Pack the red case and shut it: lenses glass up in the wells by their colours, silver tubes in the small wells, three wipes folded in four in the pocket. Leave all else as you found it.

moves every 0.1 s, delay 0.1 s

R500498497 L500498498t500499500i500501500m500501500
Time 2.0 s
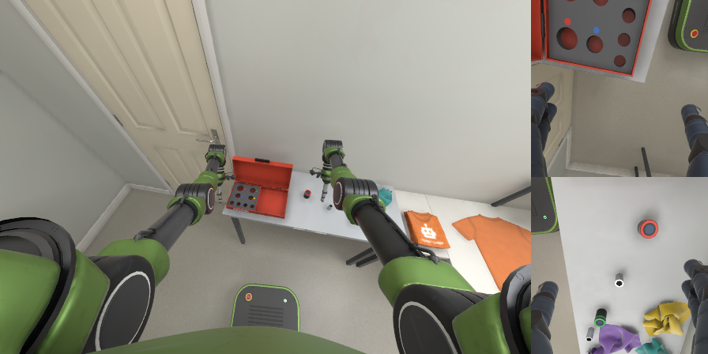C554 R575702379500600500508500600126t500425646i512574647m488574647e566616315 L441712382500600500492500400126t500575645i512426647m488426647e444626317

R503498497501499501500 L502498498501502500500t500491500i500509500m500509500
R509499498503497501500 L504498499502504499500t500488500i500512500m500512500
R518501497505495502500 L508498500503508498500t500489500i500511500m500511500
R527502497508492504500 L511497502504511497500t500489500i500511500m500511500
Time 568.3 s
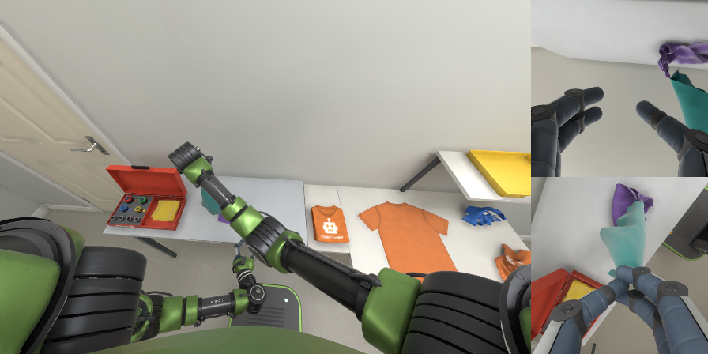C554 R431656354500600500556500417000t500501643i512505648m488498644e503626285 L483710310516531594401500517034t500526645i512475647m488475647e417653242

hold
hold
hold
hold
hold
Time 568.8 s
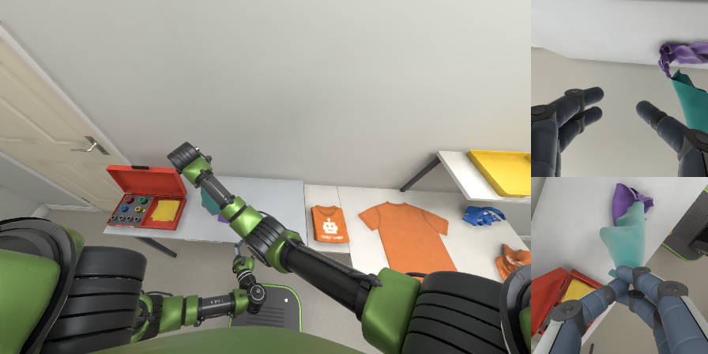C554 R430656354500600500557500418000t500501643i512505648m488498644e503625285 L483710310516531594401500517034t500526645i512475647m488475647e417653242

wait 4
R501499498500503500500
R501499498501506500500
R501499498501510500500
R501499499500513500500
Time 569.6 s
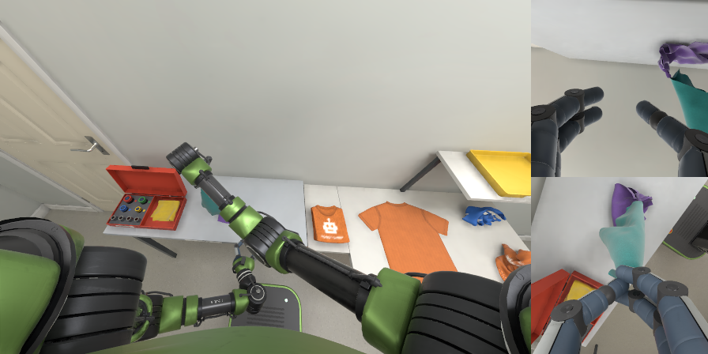C554 R430656354500600500553500415000t500501643i512505648m488498644e503625285 L483710310516531594401500517034t500526645i512475647m488475647e417653241

R501499499500514500500
R501499499500514500500
R502500499500512500500
R502499499500509500500
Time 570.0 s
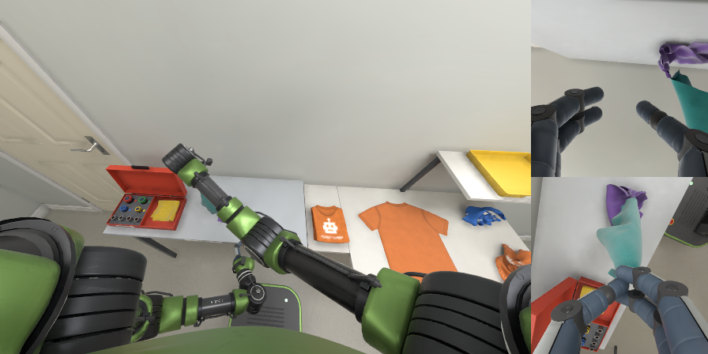C554 R430656354500600500536500407000t500501644i512505648m488498644e501624284 L483710310516531594401500517034t500526645i512475647m488475647e417653242

hold
hold
hold
hold
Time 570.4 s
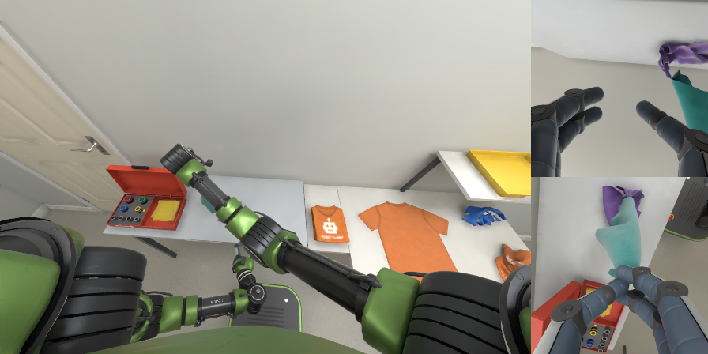C554 R431656354500600500532500405000t500501644i512505648m488498644e501624284 L483710310516531594401500517034t500526645i512475647m488475647e417653242

hold
hold
hold
hold
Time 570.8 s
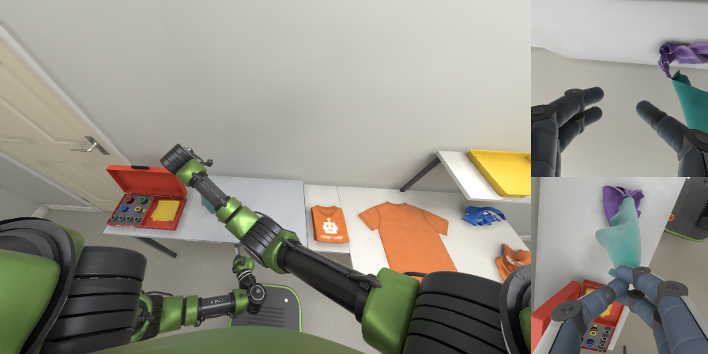C554 R430656354500600500532500405000t500501644i512505648m488498644e501624284 L483710310516531594401500517034t500526645i512475647m488475647e417653242

R503499498 B500501500
R504499498 B500503500
R505500498 B500504500
R506500498500501500500 B500505500
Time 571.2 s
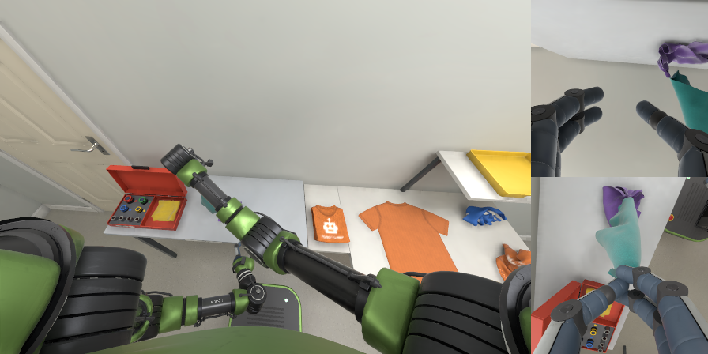C554 R431656354500600500532500405000t500501644i512505648m488498644e500624284 L483710310516531594401500517034t500526645i512475647m488475647e416653242

R508500498 B500507500
R510499498 B500508500
R511499498 B500509500
R512499498 B500509500
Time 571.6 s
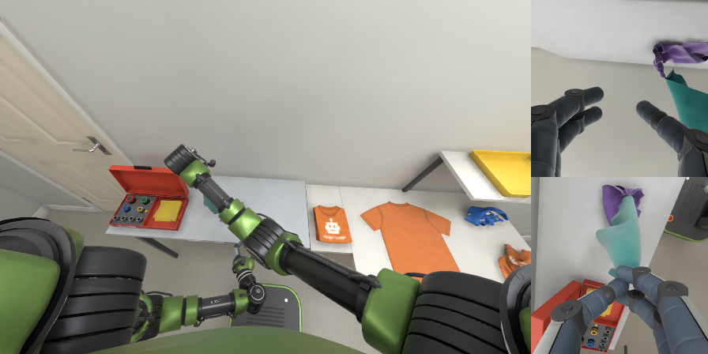C554 R432656352500600500531500405000t500501644i512505648m488498644e501626282 L481709309516531594401500517034t500526645i512475647m488475647e414653241

R514499498 B500510500
R515499498 B500511500
R516499498 B500513500
R516499497 B500514500
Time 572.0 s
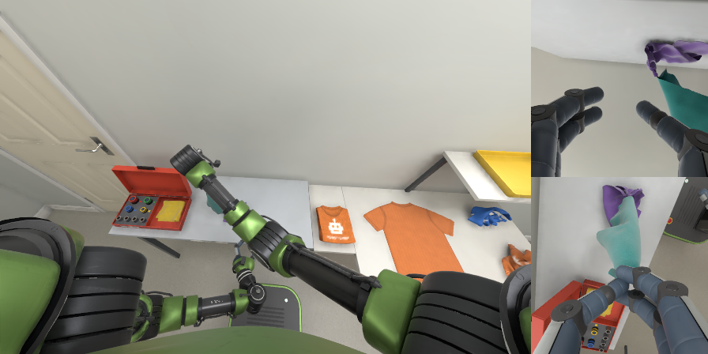C553 R439651355500600500532500405000t500501644i512505648m488498644e506625285 L483705312515531594401500516034t500526645i512475647m488475647e416648243

R516499497 B500514499
R517499497 B500514499
R519499497 B500515500
R521499498 B500516500
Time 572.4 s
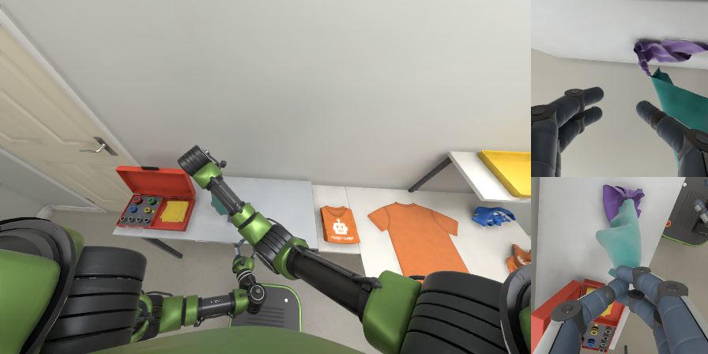C554 R443659357500600500531500405000t500501644i512505648m488498644e508634286 L482712314516531594402500517034t500526645i512475647m488475647e415656246

R520500498 B500516500
R520500497 B500516500
R520499497 B500517500
R521499497 B500517500
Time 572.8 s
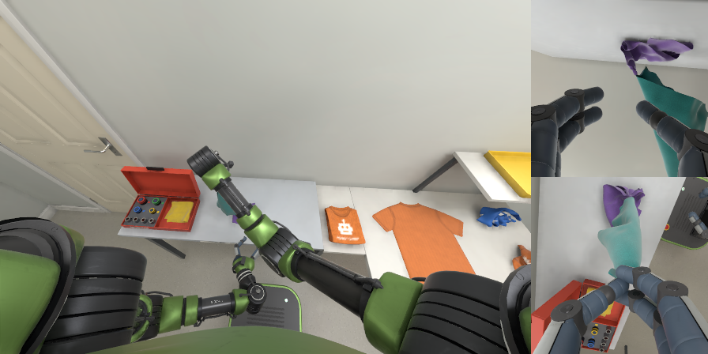C553 R448654353500600500531500405000t500501644i512505648m488498644e511633281 L480707311516531594401500517034t500526645i512475647m488475647e414651242

R521499497 B500517500
R521499497 B500517500
R521499497 B500517500
R521499497 B500517500
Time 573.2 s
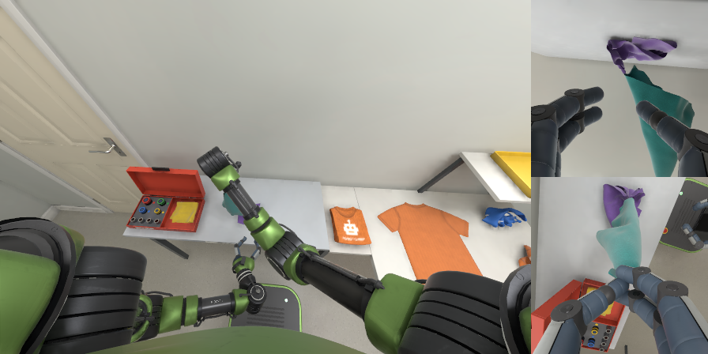C554 R454655351500600500531500405000t500501644i512505648m488498644e513638278 L478708309516531594401500516034t500526645i512475647m488475647e412652241

R520499497 B500516500
R520499497 B500516499
R520499497 B500516499
R520499498 B500515500
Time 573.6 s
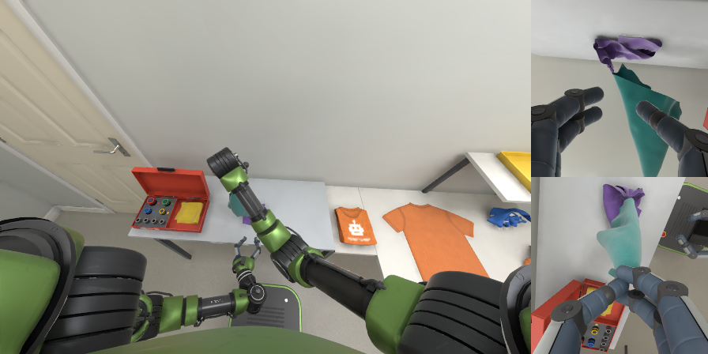C553 R464655353500600500530500405000t500501644i512505648m488498644e519641280 L481709313517531594402500518034t500526645i512475647m488475647e413652245

R518500497 B500514500
R517499498 B500513500
R517499497 B500513500
R516499497 B500512500
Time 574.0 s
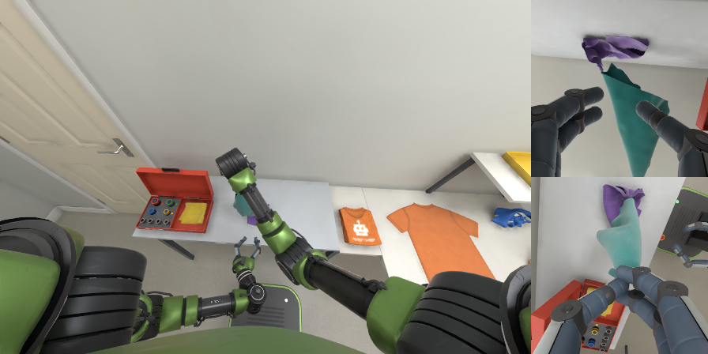C553 R468654354500600500531500405000t500501644i512505648m488498644e521643280 L479708314516531594401500517034t500526645i512475647m488475647e413652245

R514500497 B500511500
R513499498 B500510500
R512500498 B500509500
R511499498 B500508500
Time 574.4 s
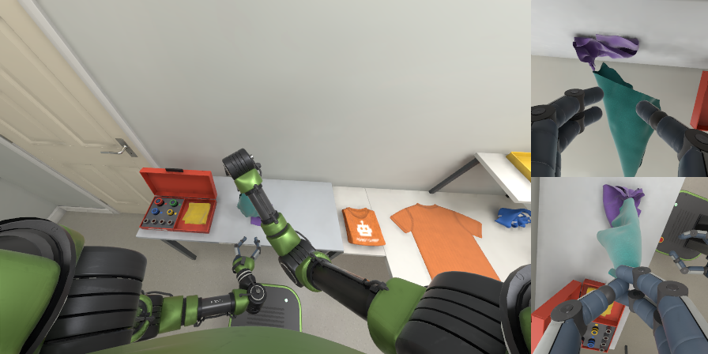C554 R474653353500600500531500405000t500501644i512505648m488498644e526643278 L481707313516531594401500517034t500526645i512475647m488475647e414650244

R510499498 B500507500
R508499498 B500506500
R507499499 B500505500
R505499499 B500504500
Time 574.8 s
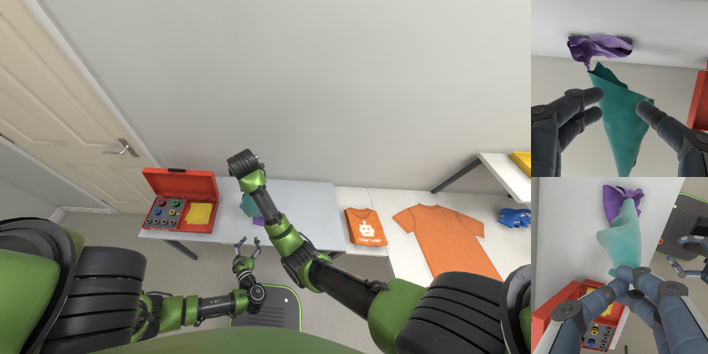C553 R475652355500600500531500405000t500501644i512505648m488498644e525642280 L479706315516531594401500517034t500526645i512475647m488475647e413649247

R504499499
hold
hold
hold
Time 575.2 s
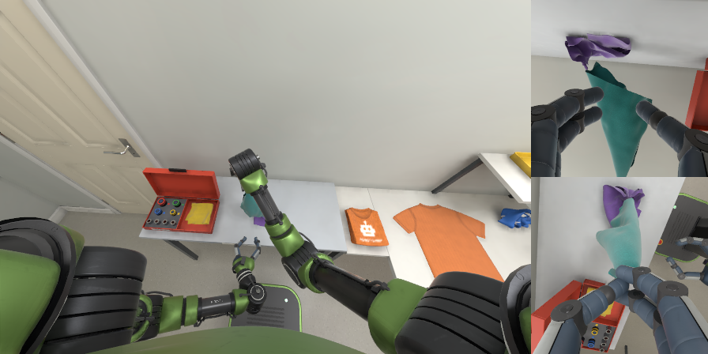C554 R482653351500600500531500405000t500501644i512505648m488498644e531643276 L485706311516531594401500517034t500526645i512475647m488475647e418650242

hold
hold
hold
hold
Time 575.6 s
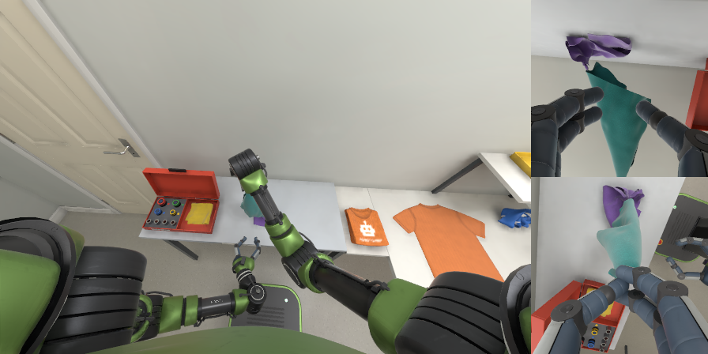C553 R476652355500600500531500405000t500501644i512505648m488498644e525643280 L479706315516531594401500517034t500526645i512475647m488475647e412649247

hold
hold
hold
hold
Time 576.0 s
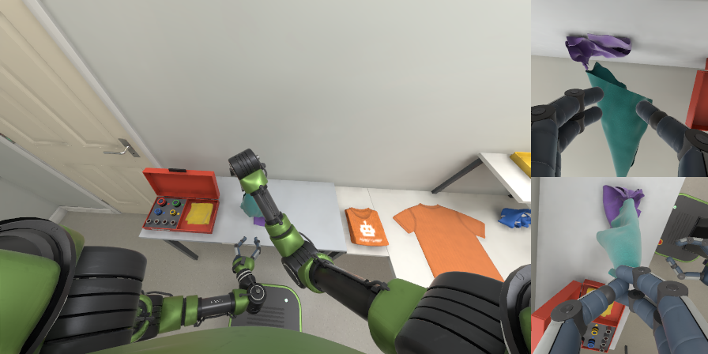C553 R476652355500600500531500405000t500501644i512505648m488498644e526643280 L479706315516531594401500517034t500526645i512475647m488475647e412649247

hold
hold
L497498501498502501500t500499500i500501500m500501500
L493497503496504501500t500496499i500503499m500504499
L487495506493507502500t500500501i500501500m500501500
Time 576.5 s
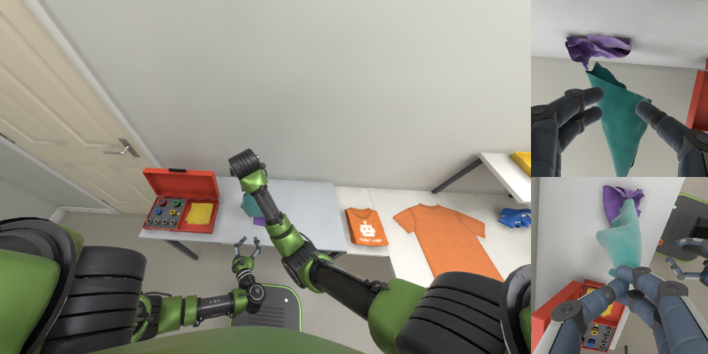C553 R476652355500600500531500405000t500501644i512505648m488498644e526643280 L478706316518533593402500519032t500525645i512476646m488476647e410649246

L482494508491509503500t500500501
L478492509490511504500t500501500
L476492510488512505500
L476491511488512505500
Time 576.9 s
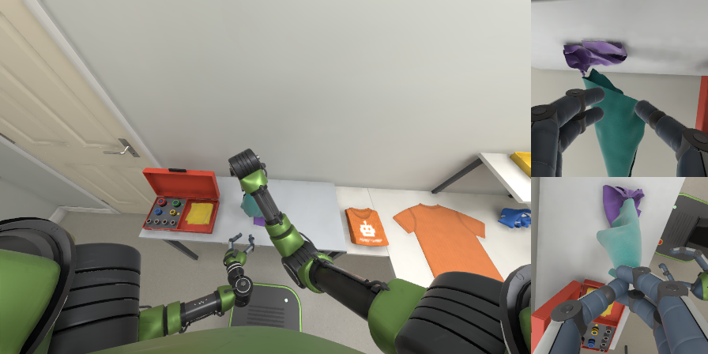C553 R476652355500600500531500405000t500501644i512505648m488498644e526643280 L472704319526544586404499529031t500525646i512476647m488476647e404645237

L478492512488513505500
L481492514489513504500
L483493516490513503500
L486493521493513502500
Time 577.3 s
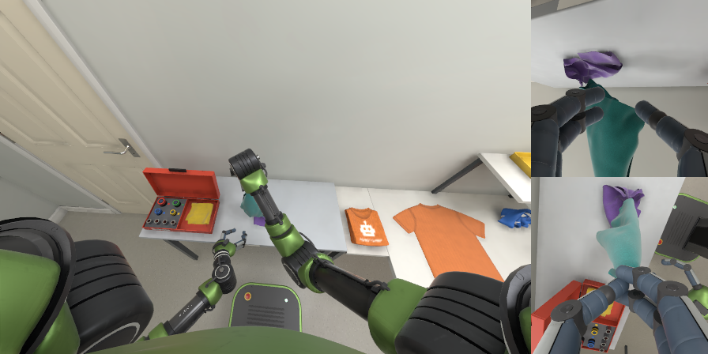C553 R477652355500600500531500405000t500501644i512505648m488498644e526643280 L464702325537560571411500546032t500525645i512476647m488476647e415639209

L488495525497514501500
L489495529500515501500
L491496531501514501500
L492496531502514501500
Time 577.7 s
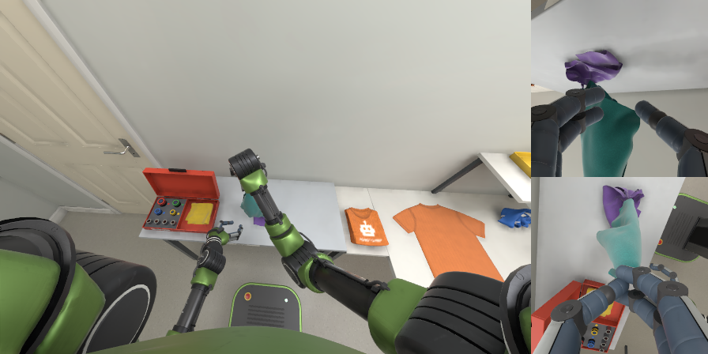C553 R476652355500600500531500405000t500501644i512505648m488498644e525643280 L460701334548562562420501561032t500525645i512476647m488476647e438643207

L495497530501513500500
L495497530501513500500
L497497528501513500500
L498497523501511500500
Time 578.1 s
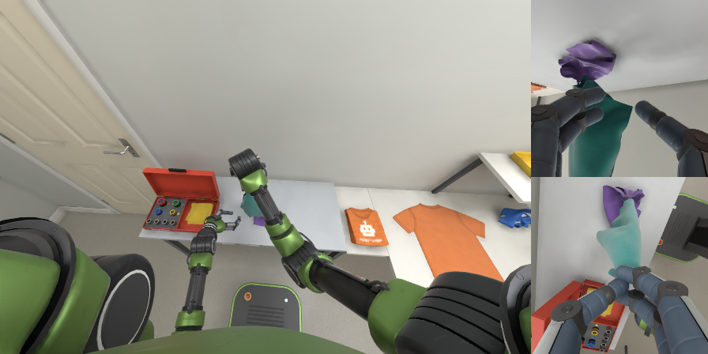C553 R476652355500600500531500405000t500501644i512505648m488498644e526643280 L458700345557561554431500572032t500525645i512476647m488476647e447648218

L499497516500508500500
hold
L501499502500502501500
hold
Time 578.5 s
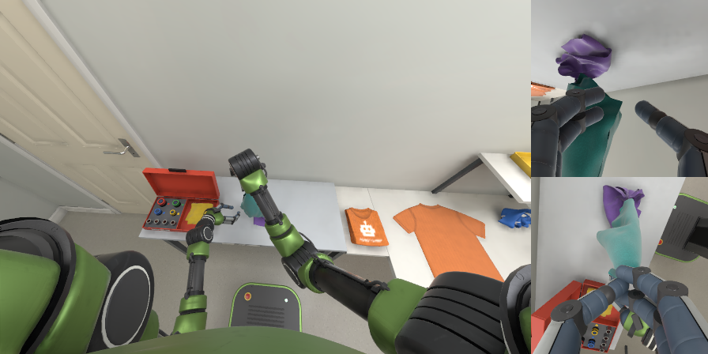C553 R476652355500600500531500405000t500501644i512505648m488498644e526643280 L458700349561562550436500577032t500525645i512476647m488476647e448650223

hold
hold
R502499497 L501499495
R503499494 L501499492
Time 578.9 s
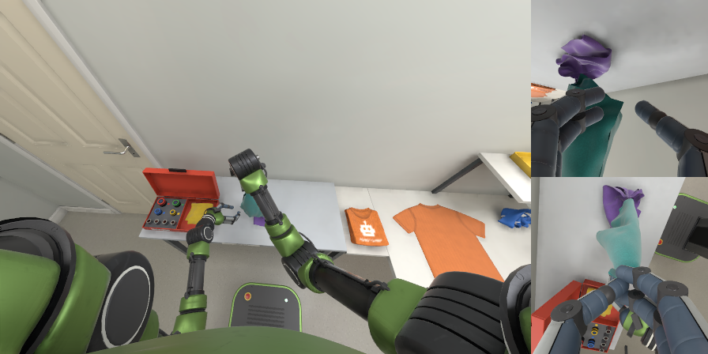C553 R476652355500600500531500405000t500501644i512505648m488498644e526643280 L458700349561562550437500577032t500525645i512476647m488476647e448650223

R504499489 L501498486
R505500485 L502498483
R506499482 L502498479
R506499482 L502499481
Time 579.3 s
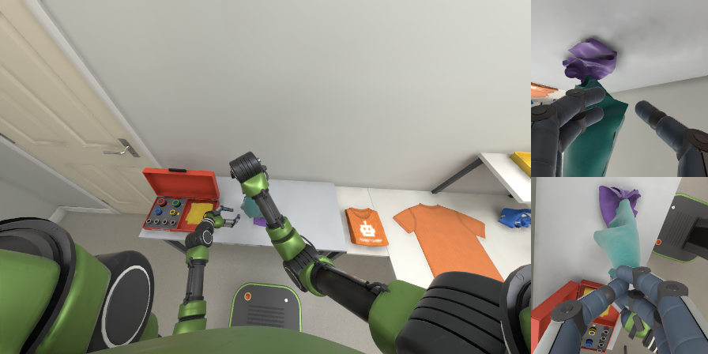C553 R478652350500600500531500405000t500501644i512505648m488498644e527644277 L458699344561562550436500577032t500525645i512476647m488476647e449648218

R504499487 L502499487
hold
R501500498
hold
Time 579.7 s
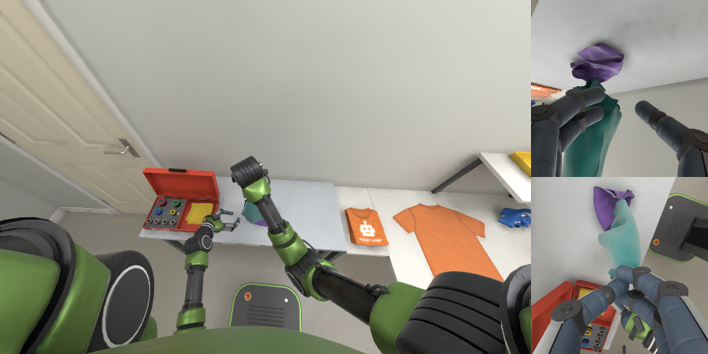C553 R478652348500600500531500405000t500501644i512505648m488498644e528645276 L458699341561562550436500577032t500525645i512476647m488476647e449647216

hold
hold
hold
hold
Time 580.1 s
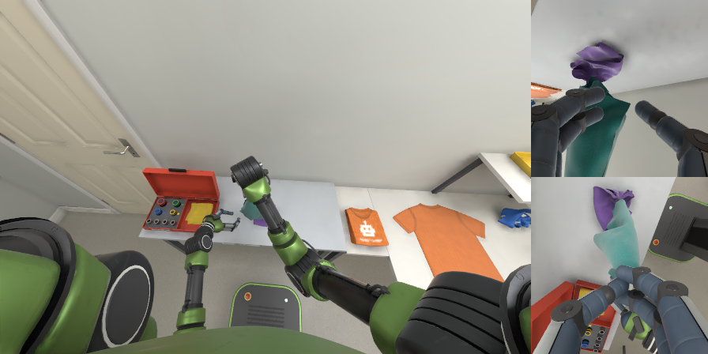C553 R479652348500600500531500405000t500501644i512505648m488498644e528645275 L459699341561562550436500577032t500525645i512476647m488476647e449647216

hold
hold
hold
hold
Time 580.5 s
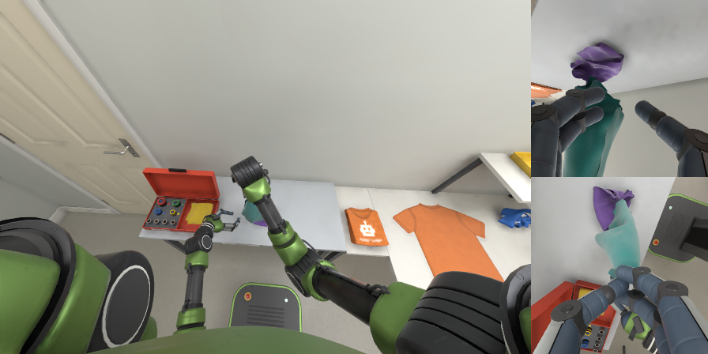C553 R479652348500600500531500405000t500501644i512505648m488498644e528645275 L459699341561562550436500577032t500525645i512476647m488476647e449647216

hold
hold
hold
hold
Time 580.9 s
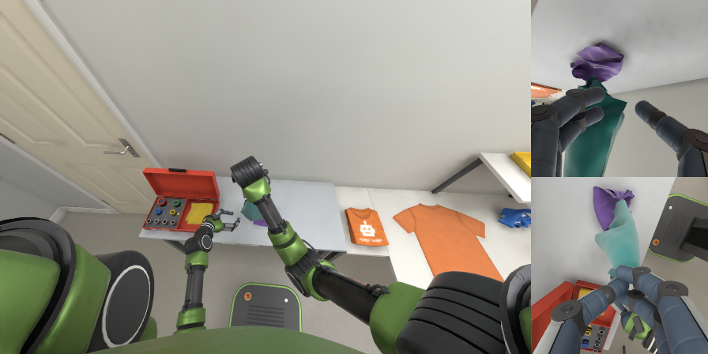C553 R479652348500600500531500405000t500501644i512505648m488498644e528645275 L459699341561562550436500577032t500525645i512476647m488476647e449647216

hold
hold
hold
hold
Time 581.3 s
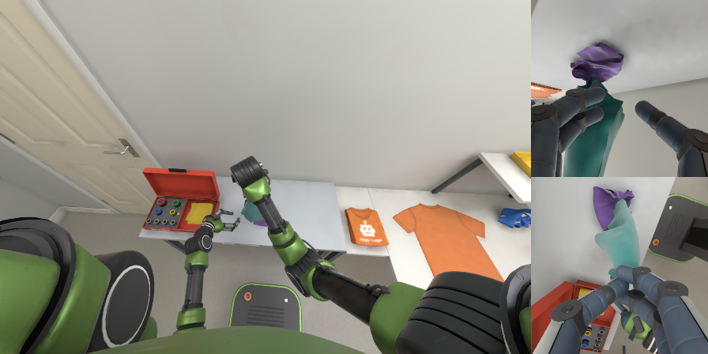C553 R479652348500600500531500405000t500501644i512505648m488498644e528645275 L459699341561562550436500577032t500525645i512476647m488476647e449647216

hold
hold
hold
hold
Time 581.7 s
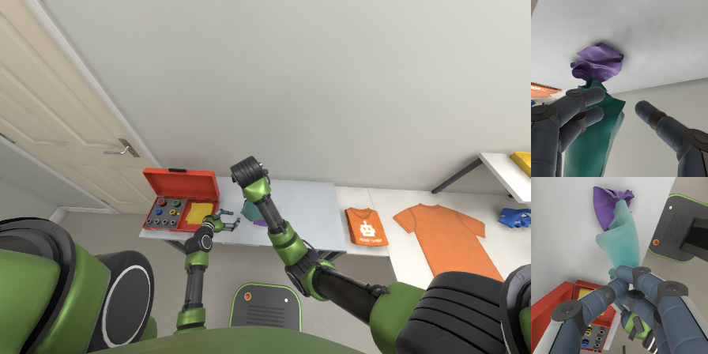C553 R479652348500600500531500405000t500501644i512505648m488498644e528645275 L459699341561562550436500577032t500525645i512476647m488476647e449647216

hold
hold
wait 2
R504499498 L503499499500501500500
R507499498500501500500 L505498499500503500500
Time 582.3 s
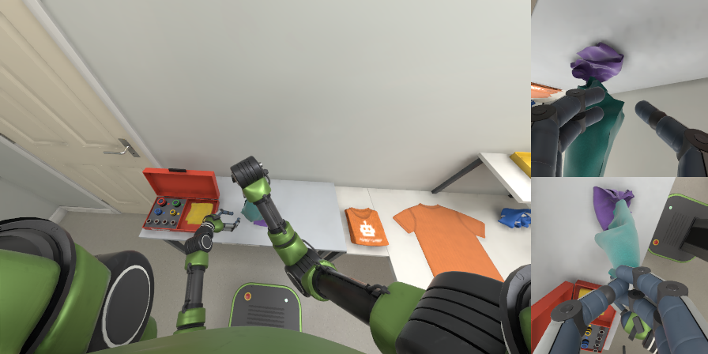C553 R479652348500600500531500405000t500501644i512505648m488498644e528646275 L459699341561562550437500577032t500525645i512476647m488476647e449647216

R512498498 L508497499500505501500
R515497498500502500500 L511497500499507501500
R519497497500502500500 L513496500499508502500
R521497497500503500500 L515496501499509502500
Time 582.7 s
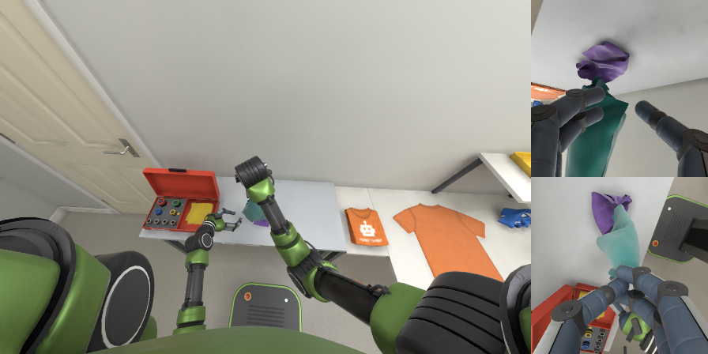C553 R484652347500600500529500404000t500501644i512505648m488498644e530646274 L462699341564563545443500582032t500525645i512476647m488476647e448648217

R522497497 L515496501499509502500
R522497497500503500500 L516496501499510502500
R522497497 L515496500499510502500
R521496497500503500500 L515495500499510502500
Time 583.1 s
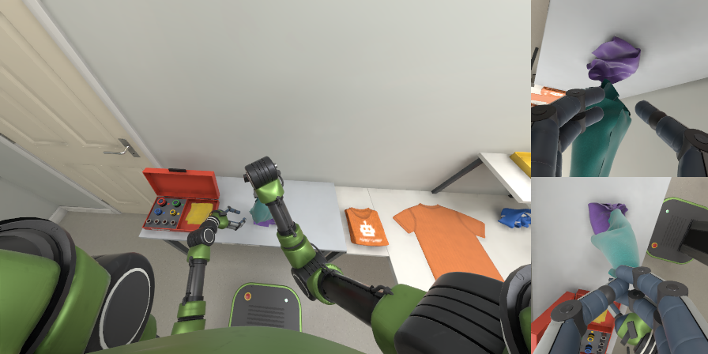C553 R490651347500600500526500403000t500501644i512505648m488498644e533648273 L467698341566565537451499587032t500525645i512476647m488476647e446649220

R522496497 L515496500499509501500
R521497497500503499500 L515496501499509501500
R520497497 L514497501499508501500
R517497497500502500500 L512496501499508502500
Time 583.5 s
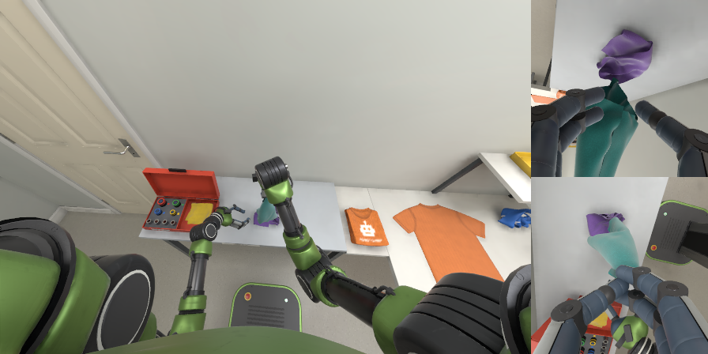C553 R499650346500600500523500403000t500501644i512505648m488497644e536649272 L473696342569567528463500593032t500525645i512476647m488476647e445650224

R513498498 L509497500500506501500
R509499498500501500500 L506498499500504501500
R505499498 L504499499
hold
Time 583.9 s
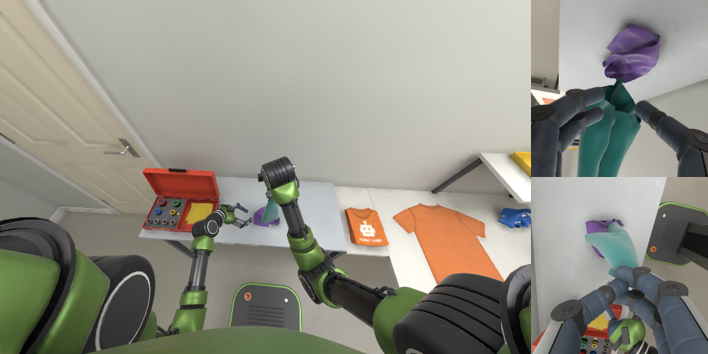C553 R502649346500600500522500402000t500501644i512505648m488497644e538649271 L475696342569568523468500595032t500525645i512476647m488476647e444651226

hold
hold
hold
hold
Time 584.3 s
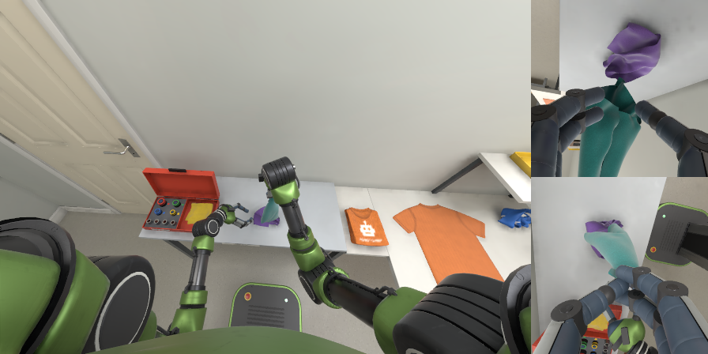C553 R502649346500600500522500402000t500501644i512505648m488497644e538649271 L475696342570568523468500595032t500525645i512476647m488476647e444651226

hold
hold
hold
R500499499
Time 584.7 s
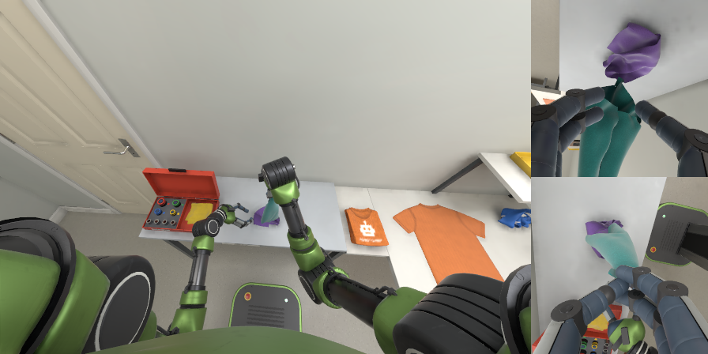C553 R502649346500600500522500402000t500501644i512505648m488497644e538649271 L475696342570568523468500595032t500525645i512476647m488476647e444651226

hold
hold
R500500499
hold
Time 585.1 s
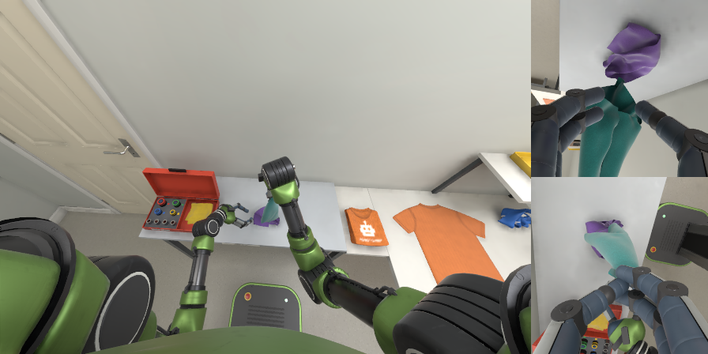C553 R502649346500600500522500402000t500501644i512505648m488497644e538649271 L475696342570568523468500595032t500525645i512476647m488476647e444651226

hold
hold
hold
hold
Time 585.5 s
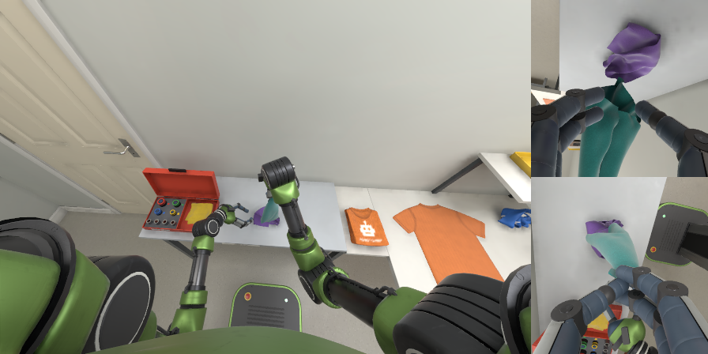C553 R502649346500600500522500402000t500501644i512505648m488497644e538649271 L475696342570568523468500595032t500525645i512476647m488476647e444651226

hold
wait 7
B500503500
B500512500
B500527500
